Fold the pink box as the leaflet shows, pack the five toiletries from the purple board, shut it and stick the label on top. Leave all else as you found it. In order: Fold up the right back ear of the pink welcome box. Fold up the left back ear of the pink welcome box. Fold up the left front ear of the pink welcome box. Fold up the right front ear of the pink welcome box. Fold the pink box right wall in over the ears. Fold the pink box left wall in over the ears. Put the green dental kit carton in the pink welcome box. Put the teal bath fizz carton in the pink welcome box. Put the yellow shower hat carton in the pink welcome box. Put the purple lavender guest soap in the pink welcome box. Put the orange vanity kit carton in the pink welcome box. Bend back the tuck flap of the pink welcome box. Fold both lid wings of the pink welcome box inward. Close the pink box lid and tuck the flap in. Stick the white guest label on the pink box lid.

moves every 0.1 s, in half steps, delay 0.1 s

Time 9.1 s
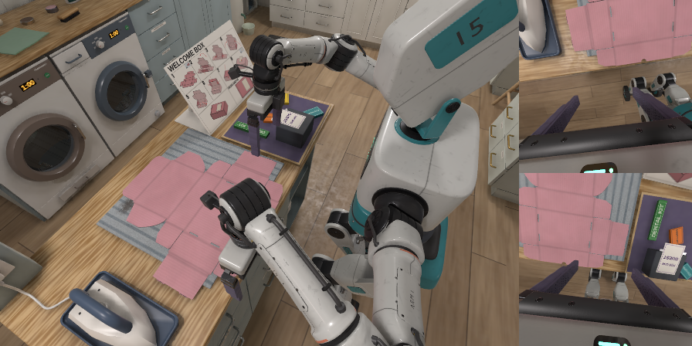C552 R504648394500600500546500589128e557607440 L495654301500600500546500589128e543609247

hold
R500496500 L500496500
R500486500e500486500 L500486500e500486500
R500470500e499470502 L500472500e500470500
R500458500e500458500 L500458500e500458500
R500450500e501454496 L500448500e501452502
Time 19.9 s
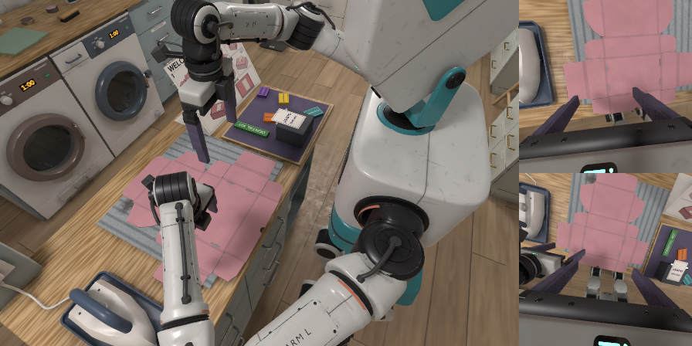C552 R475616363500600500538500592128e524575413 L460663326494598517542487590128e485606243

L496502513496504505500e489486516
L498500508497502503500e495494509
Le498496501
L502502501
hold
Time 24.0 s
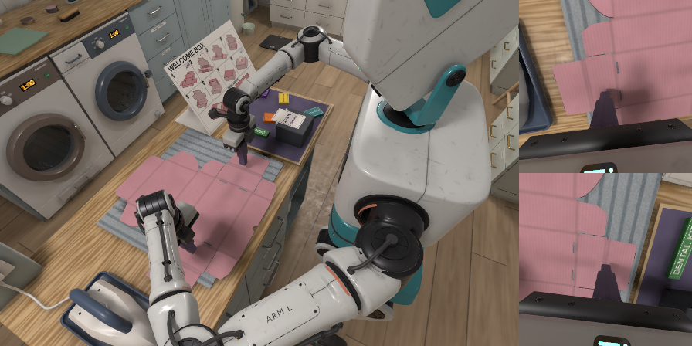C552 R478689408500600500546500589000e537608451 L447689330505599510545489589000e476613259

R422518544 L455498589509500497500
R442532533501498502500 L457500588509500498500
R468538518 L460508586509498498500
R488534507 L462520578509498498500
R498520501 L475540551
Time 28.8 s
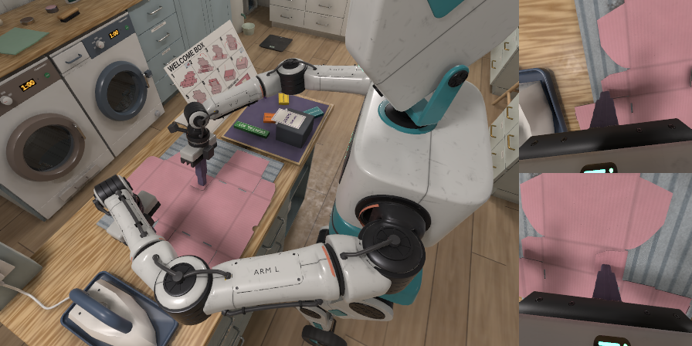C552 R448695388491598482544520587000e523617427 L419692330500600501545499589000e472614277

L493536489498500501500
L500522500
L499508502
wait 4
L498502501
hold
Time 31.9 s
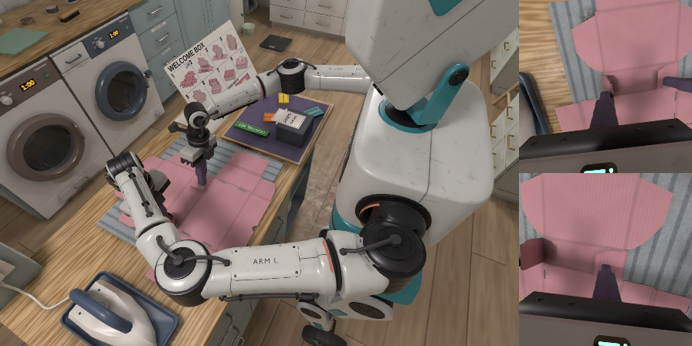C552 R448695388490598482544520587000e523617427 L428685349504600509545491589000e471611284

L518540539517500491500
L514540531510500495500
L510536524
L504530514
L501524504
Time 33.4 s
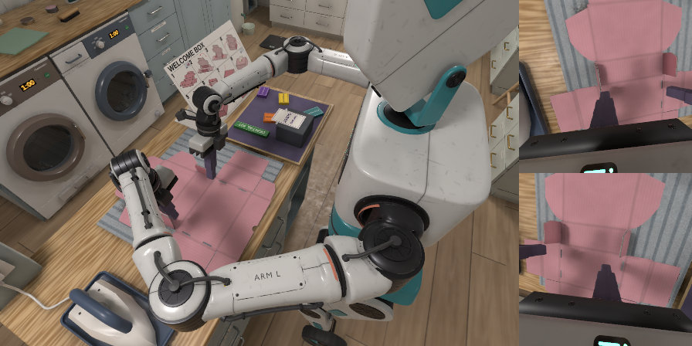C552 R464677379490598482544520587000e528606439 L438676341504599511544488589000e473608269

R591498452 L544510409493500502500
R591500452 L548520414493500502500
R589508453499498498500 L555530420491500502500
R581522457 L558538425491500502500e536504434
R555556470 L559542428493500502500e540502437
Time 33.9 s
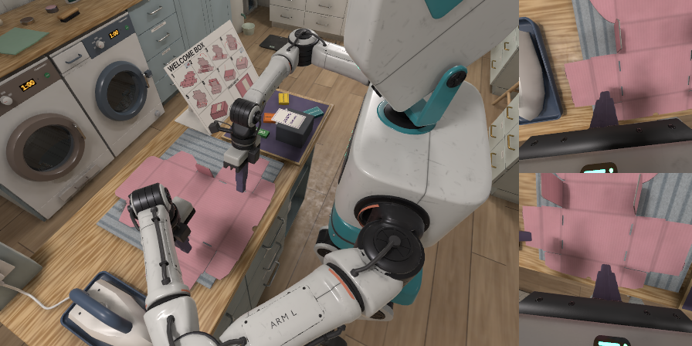C552 R486678368490598482544521588000e531604444 L450681320501600505544495589000e480609251

R525582485 L557544434493500502500
R508586494 L544552449494500500500
R500570500 L529554467
R499540502 L515548484498502499500
R500512500 L506534495
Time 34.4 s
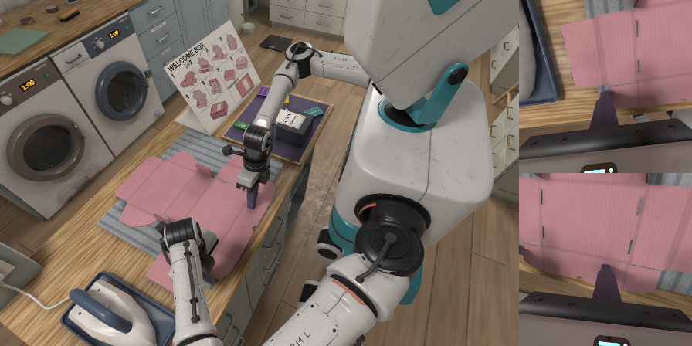C552 R491696365491598481544521588000e530613442 L462694307500600501545499590000e489611238

L500520500
hold
L498504499
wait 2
L501504504
L503504509
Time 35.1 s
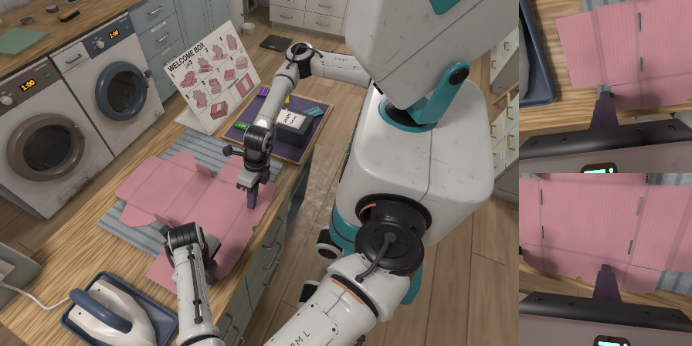C552 R491696365491598482544521588000e530614442 L462697306500600500545500589000e489613238

L506504514
R500510500 L508502517
L506494514
L507486512
L506476514502500499500
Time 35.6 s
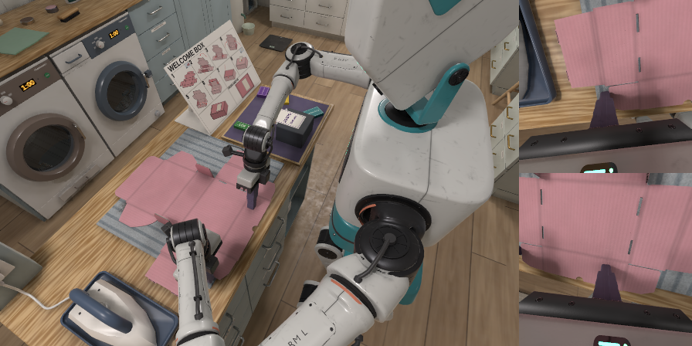C552 R491696365491598482544520588000e530613442 L463696307499600499545501589000e488613239

L508470517
L510466522
L513464527
L515464534
L518468539e487488515
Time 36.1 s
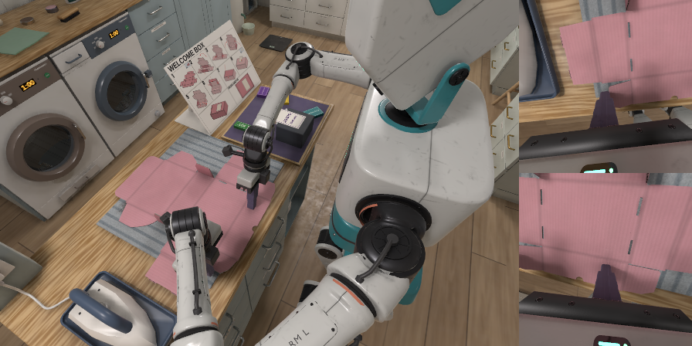C552 R491696365491598482544520588000e530613442 L464688310499600498544502590000e487611240

L519476541e483486522
L520486544
L523500549507500496500
L526508554512500493500
L526520554517500491500
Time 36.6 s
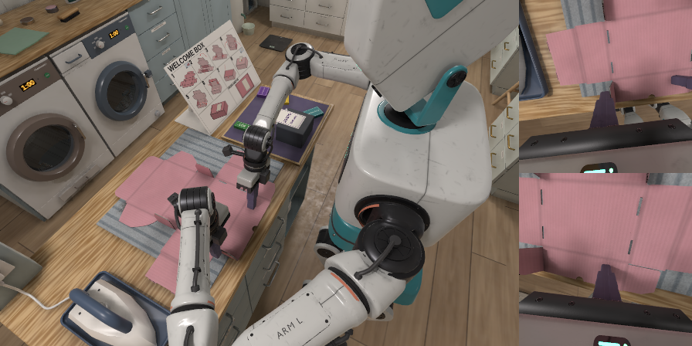C552 R491696365491598482544521588000e530614442 L470684323502600503545496589000e482609247

L523526550520500489500
L522532544519500491500
L520536539517500492500
L514538531512500495500
R501504502 L510534522
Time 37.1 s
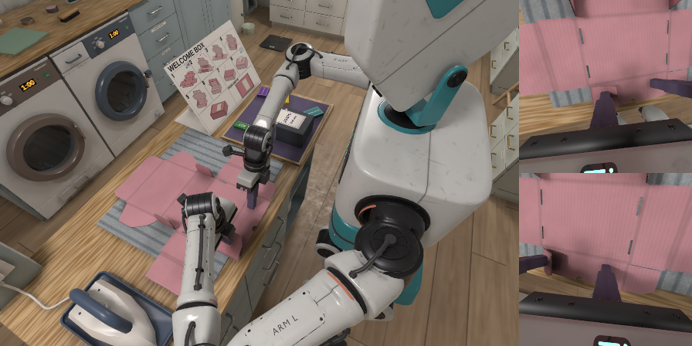C552 R491696365491598482544520588000e530614442 L476692334509598518544480588000e482615248

R507478512505500497500 L507528512
R515452527510500495500 L503522505
R525458555512500493500 L501518502
R540486583515500492500e533468545
R546500597515500492500
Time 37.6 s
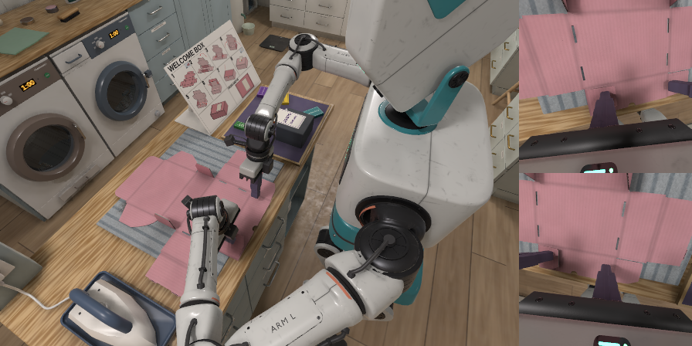C552 R497689376495599491544511589000e534607448 L476695335508598519544479587000e482616249

R545504595515500492500
R539518580512500493500
R528532560508500494500
R517538534
R503534511502500499500
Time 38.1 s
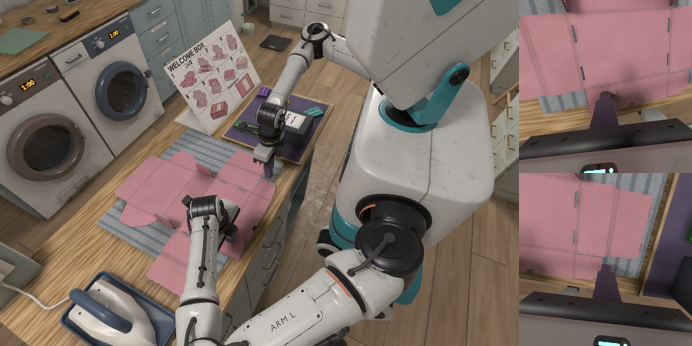C552 R506694394500600499545501589000e543606457 L476695335508598519544479588000e482616249

R498520501
hold
hold
R497502495
R495500490
R491500487
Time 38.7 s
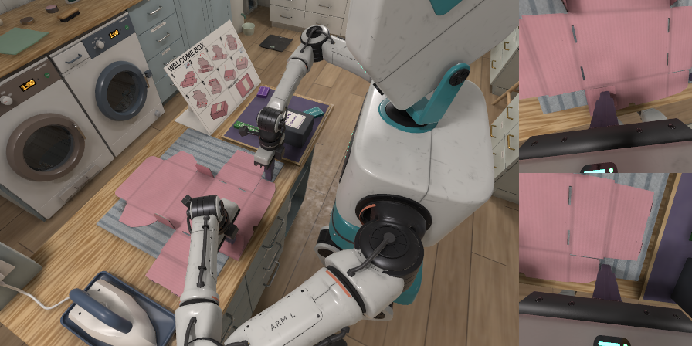C552 R506697395500600500545500589000e542608457 L476695335508598519544480588000e481616249

R493500489
R492492491
R493482489
R493476489
R491472487
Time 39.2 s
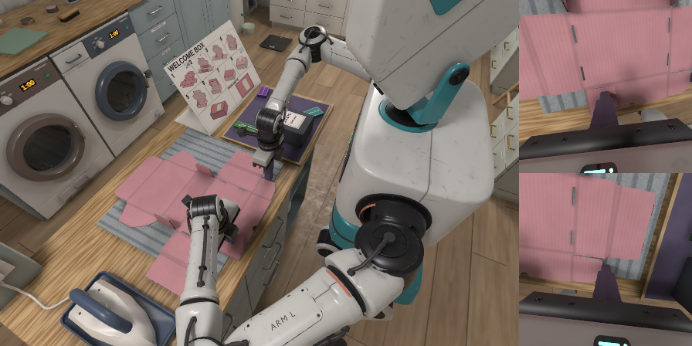C552 R506696393501600501545499589000e541608455 L476695335508598519544480588000e481616250

R489466482
R486464477
R483464472
R481466467
R479474465
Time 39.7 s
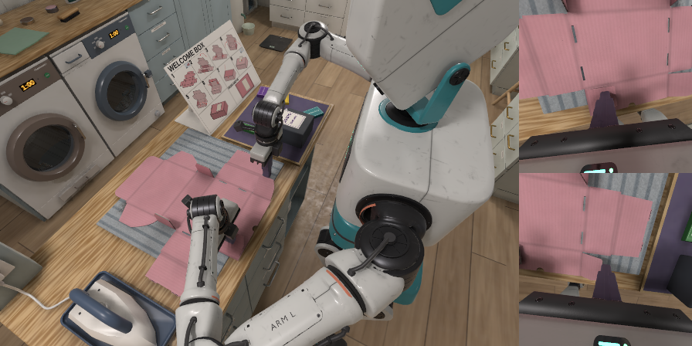C552 R504685389501600501545499589000e538602452 L476695335508598519544480588000e481616250

R478486462
R476500455493500504500e482498478
R473510450488500507500 Le499506504
R471518450483500508500
R471526450481500509500
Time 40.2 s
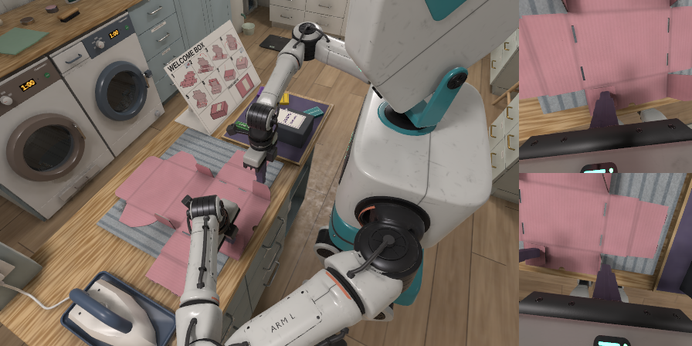C552 R499683379498600496545504589000e533602447 L476695335508598519544479588000e481617249

R476536455480500511500
R480538463483500509500
R483538472490500505500
R486536477
R491530487
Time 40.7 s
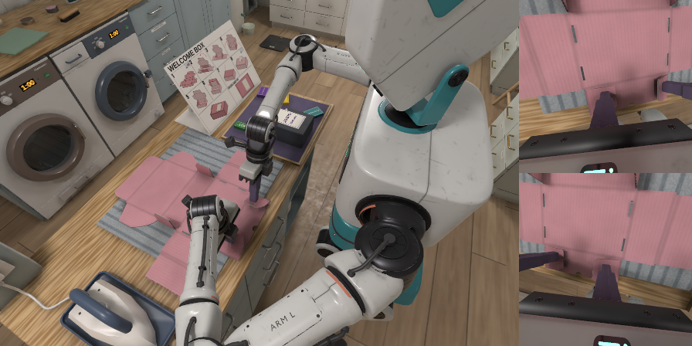C552 R492693367490598482544520588000e531611444 L476695335508598519544480588000e481616249

R495524496
R498514499
R498508499 L501510502
R498478499501500498500 L501478504
R499444498502500499500 L500440508
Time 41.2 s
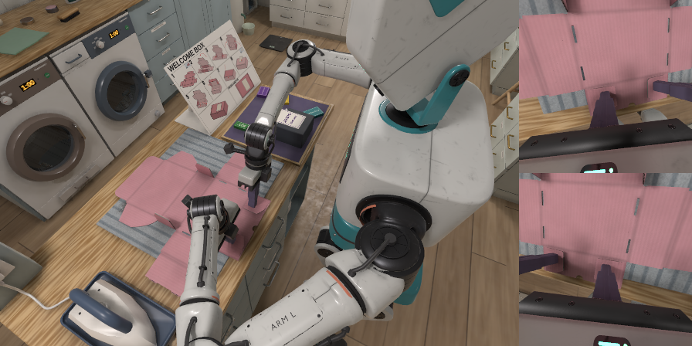C552 R492695366490598482544520588000e531612443 L476695335508598519544480588000e481616250

R512418493502500499500 L490430520502490499500
R533420489503500497500 L482450534503480497500
R557454484505500497500 L474480545506472495500
R577494479505500497500 L473502548508466494500
R573534499 L473512548508462494500
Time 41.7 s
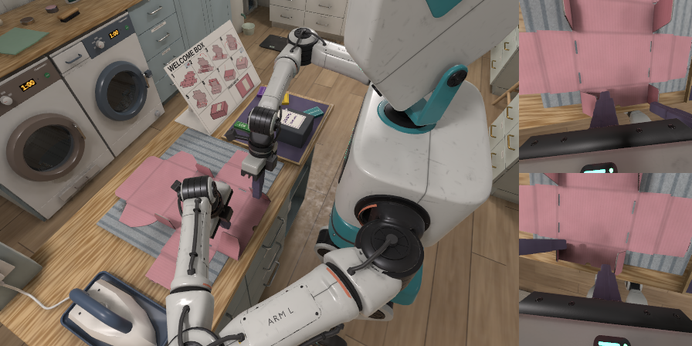C552 R501679362492599485544517588000e530603443 L472683344508597523528475593000e478613254

R552558522 L471512550507462496500
R532564532 L471512550507464496500e489506530
R516552530 L471516548507464496500e490504526
R507530519 L474528545507466496500e492514527
L477542541506472495500
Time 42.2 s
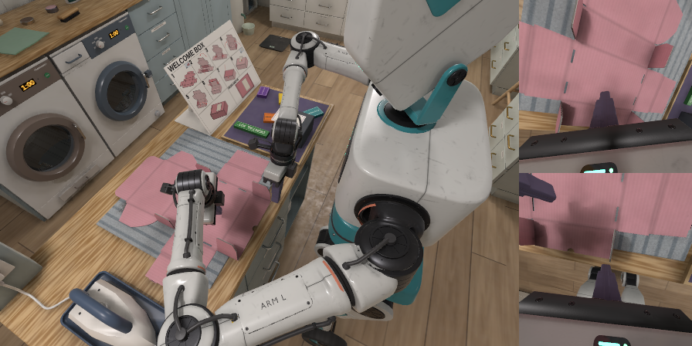C552 R511692368493599486544516588000e535609449 L465686357503595532494468595000e475616263

L486556527503484497500
L493560510
L498540501
hold
hold
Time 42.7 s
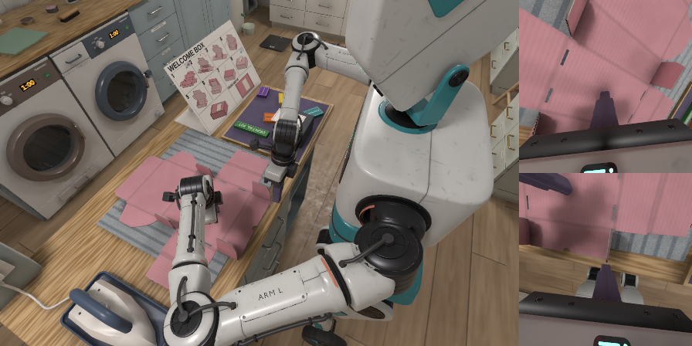C552 R512692368493599486544516588000e535609449 L462696362501594534483466593000e475621266

hold
hold
R486502506
R476498512
R478486510
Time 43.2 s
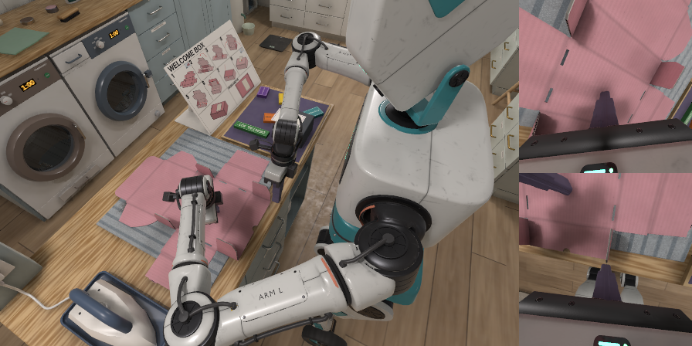C552 R511692368493599486544516588000e535609449 L462696362501594534483467593000e475621266

R483472509
R476464512
R471464514
R463466518
R458470523
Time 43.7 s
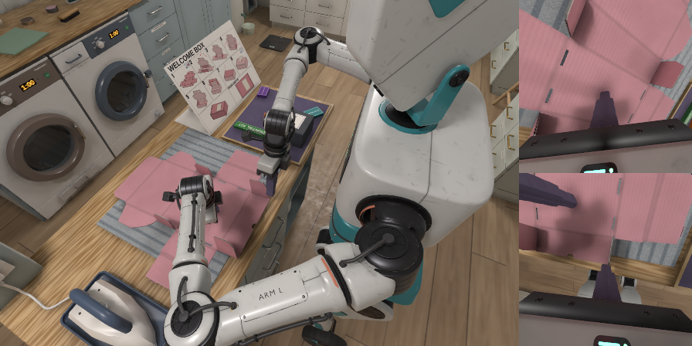C552 R505684371494599485544516588000e536605450 L462696362501594534483466593000e475621266

R451476525
R446484526
R444494527
R443504529e499492498
R447514530e495500494
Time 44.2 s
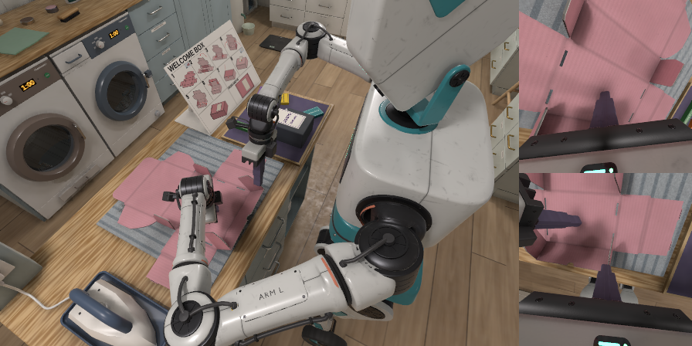C552 R495678376494599485544516588000e536603451 L461696362500594535483466592000e475621266

R454522528
R467526521
R481518515502500501500
R486482511503500503500
R480448513507500506500
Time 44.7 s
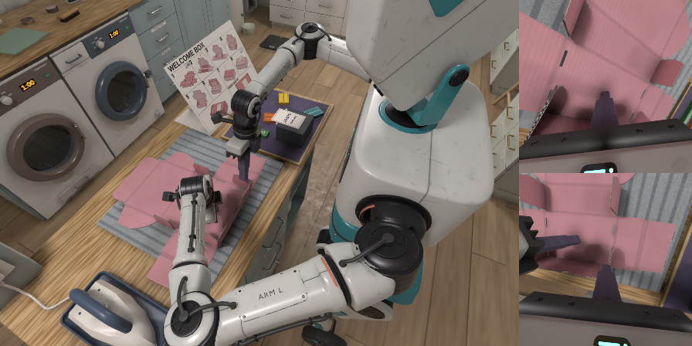C552 R485679381492599485544517588000e536603450 L461696362501594535483466592000e475621266

R446448526507500511500
R417476540507502512500
R402496550505502512500
R399502551505500512500
R399504551507500512500
